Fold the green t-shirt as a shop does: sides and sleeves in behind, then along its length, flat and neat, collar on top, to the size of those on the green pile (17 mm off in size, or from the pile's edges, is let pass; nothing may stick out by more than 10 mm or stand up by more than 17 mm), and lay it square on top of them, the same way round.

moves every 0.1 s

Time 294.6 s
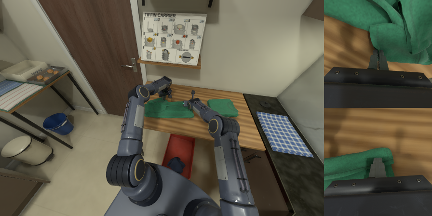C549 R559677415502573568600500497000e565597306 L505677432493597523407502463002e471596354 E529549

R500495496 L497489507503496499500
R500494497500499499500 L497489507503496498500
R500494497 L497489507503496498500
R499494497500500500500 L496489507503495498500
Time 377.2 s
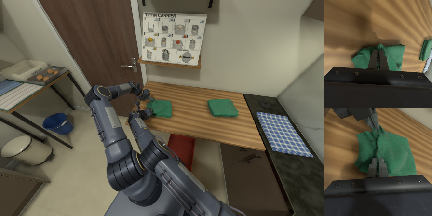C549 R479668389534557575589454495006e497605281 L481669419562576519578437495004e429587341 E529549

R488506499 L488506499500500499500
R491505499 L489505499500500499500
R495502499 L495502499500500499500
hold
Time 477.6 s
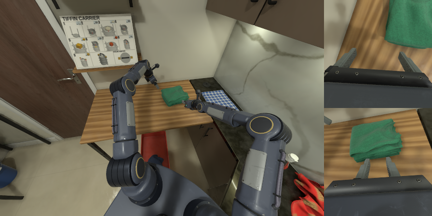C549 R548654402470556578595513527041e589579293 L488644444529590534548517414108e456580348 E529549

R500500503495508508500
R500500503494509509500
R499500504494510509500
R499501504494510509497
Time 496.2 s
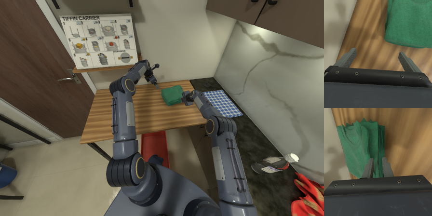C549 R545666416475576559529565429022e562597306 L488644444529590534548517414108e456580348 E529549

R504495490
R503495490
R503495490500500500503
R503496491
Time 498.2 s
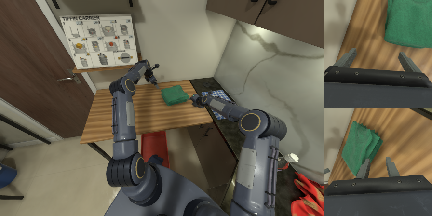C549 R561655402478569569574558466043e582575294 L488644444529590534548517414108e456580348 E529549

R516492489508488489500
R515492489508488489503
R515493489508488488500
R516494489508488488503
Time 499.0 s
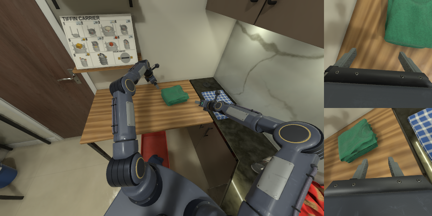C549 R574650393474559576595531508055e603576282 L487644444529590534548517414108e456580348 E529549

R514496490507489490500
R514498490507490490500
R512498490507490491500
R511498491506491492504
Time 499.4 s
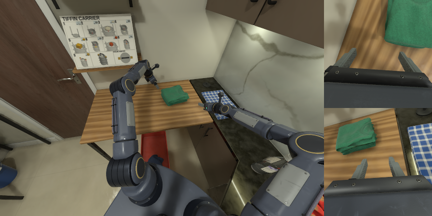C549 R579649389470555578595515526059e613581276 L487644444529590534548517414108e456580348 E529549

R511499491505492492500
R509499492505492492500
R508499493505493493500
R507500494504494495500
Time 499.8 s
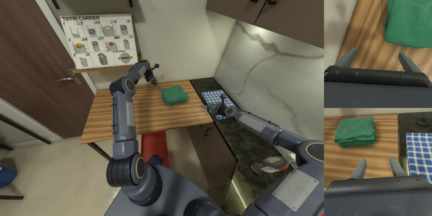C549 R583649387468553578593502537059e620586271 L487644444529590534548517414108e456580348 E529549

R504499495
R502499498501499499500
hold
L500499499
hold
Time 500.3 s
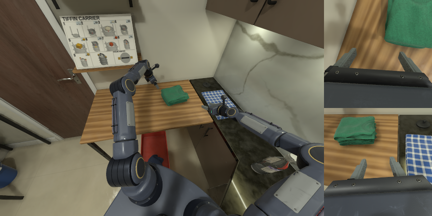C549 R584649386467553578592500539059e622588270 L487644445529590534548517414108e456580348 E529549

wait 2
R499499498
hold
R499499499
hold
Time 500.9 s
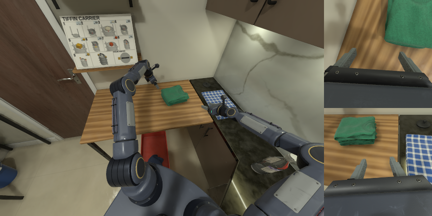C549 R584649386467553578592500539059e622587270 L487644445529590534548517414108e456580348 E529549

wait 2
R500499499 L499499498
R499499500 L498499498 B500500499
R497499500 L496499498 B500500497
R495499501500499500500 L493499498 B500500495
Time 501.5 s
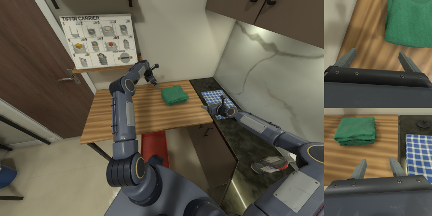C549 R583649387467553578592500539059e621587271 L486644444529590534548517414108e456580348 E529549

R494499502 L491498498500499500500 B500500494
R492499503500498500500 L490498497500498500500 B500500493
R491499503 L488499497501498501500 B500500492
R490499503500498500500 L486499497500498501500 B500500490
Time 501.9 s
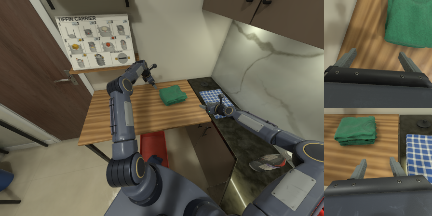C549 R580649388465553577591500541059e620588273 L482644444527590535549518415108e453578347 E529549

R488499504500498500500 L484499497500498500500 B500500489
R487499505500497500500 L482499496500497500500 B500500487
R485499506500497500500 L480499495500497500500 B500500486
R484499506501497500500 L478498495500497500500 B500500485
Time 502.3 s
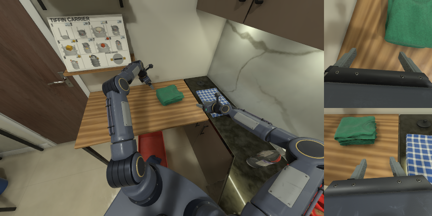C549 R574649391462553576590500544059e618589276 L474644443526590535553518417108e450577345 E529549

R482499506501497500500 L476499495500497500500 B500500484
R481499506500497500500 L476498494500497500500 B500500483
R481499506500496500500 L475499493500497500500 B500500482
R479499506500496500500 L473499493500496500500 B500500481
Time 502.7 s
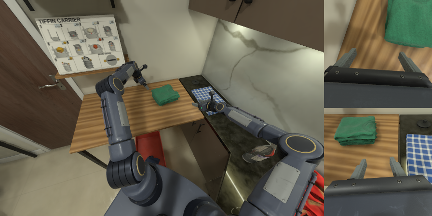C549 R566649394458553574587500549059e614591281 L463644441524590536557517419108e444575342 E529549

R479499507500496500500 L473498493500496500500 B500500480
R476499507500496501500 L471499491500496500500 B500500479
R476499507500496501500 L469499490501495500500 B500500478
R475499506501496500500 L469499489500495500500 B500500478
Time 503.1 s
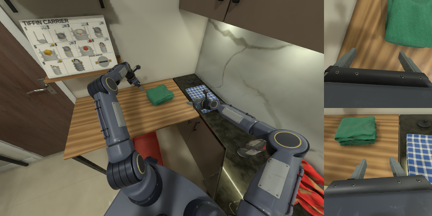C549 R556649398454553571584501554059e610594286 L451644438522590538562518423108e439572339 E529549

R475499505501495500500 L468498489500496500500 B500500477
R474499505500495500500 L468498489500496500500 B500500476
R473498506500496500500 L468499488500495500500 B500500476
R472499505500496500500 L468499487500495500500 B500500476
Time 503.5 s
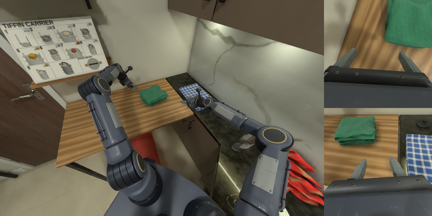C549 R544649401449553568580500560059e604596291 L436644434520590540567517428108e433570334 E529549

R473499504500495500500 L467499486500495501500e485499490 B500500476
R472499504500495500500 L467498485500495501500e485498489 B500500475
R472499504500495500500 L468498485500495500500e488498490 B500500475
R472499503501495500500 L468499485500495500500 B500500476
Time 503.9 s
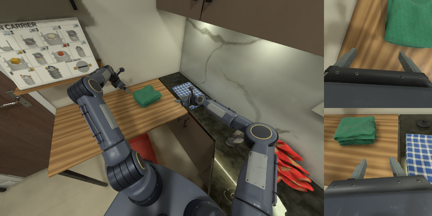C549 R532649403444553564575500566059e597599297 L422644428516590541572518433108e427569329 E529549

R472499502501495500500 L468499483500495500500 B500500475
R473498501500495500500 L469498483500496500500 B500500476
R472499501500495500500 L469498483500495500500 B500500476
R472499501500496500500 L470499483500495500500 B500500477
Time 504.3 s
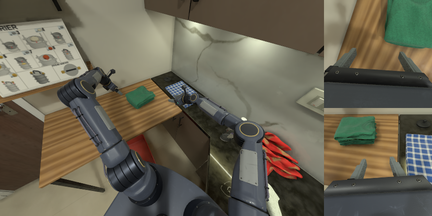C549 R520649405439553559570500572059e589602301 L408644421513590542577518439108e423567324 E529549

R473499500500496500500 L472499482500496500500 B500500477
R475498500500496500500 L473499482500496500500 B500500477
R475499499500496500500 L473499482500495500500 B500500477
R475499499501496500500 L473498482500495500500 B500500478
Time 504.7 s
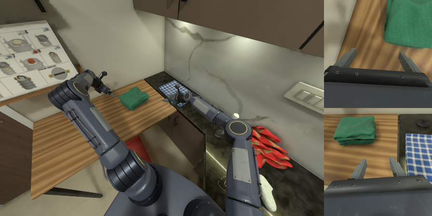C549 R508649405436553555565500576059e581604304 L396644414510590543581517444108e419566320 E529549

R476499498501496500500 L474498482500496500500 B500500479
R477499498500496501500 L477499483500496500500 B500500480
R478498498500496501500 L479499484500496500500 B500500482
R479499497500496500500 L479499484500497501500 B500500482
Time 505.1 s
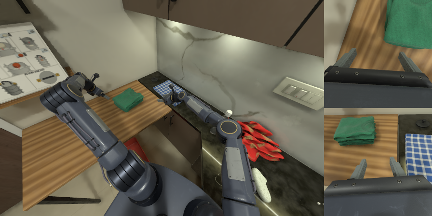C549 R498649405432553551560500580059e573606306 L385644407508590543584517449108e416565316 E529549

R481498497500497500500 L480499484500497500500 B500500483
R483499497500497500500 L483499485500497500500 B500500484
R484499497501497500500 L484498486500497500500 B500500486
R485499497500498500500 L486498487500497500500 B500500487
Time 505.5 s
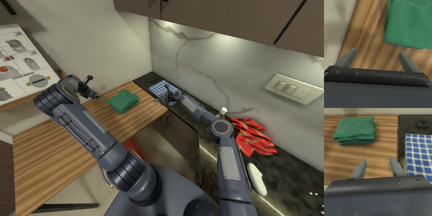C549 R490649405430553548556500583059e567608307 L377644401506590544587517453108e414565313 E529549

R486499497500498500500 L487499488 B500500488
R488499497500498500500 L488499488500498500500 B500500489
R490499497500498500500 L490499490500498500500 B500500490
R491499497 L491499491500498501500 B500500491
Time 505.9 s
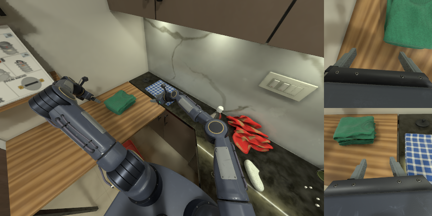C549 R484649404428553546554500584059e562609308 L372644397504590544588517456108e413565311 E529549

R492499497501499500500 L493499492 B500500493
R494498498501499500500 L495499493500499500500 B500500495
R496498498500499500500 L497499495 B500500496
L498499497
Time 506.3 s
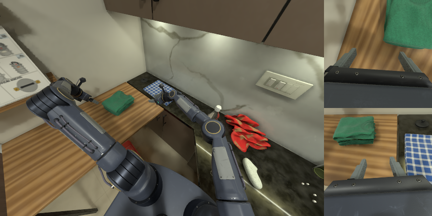C549 R481649404428553545553500585059e559609308 L369644395503590544589518457108e413565310 E529549

R499499498 L499498498
hold
L500499498
hold
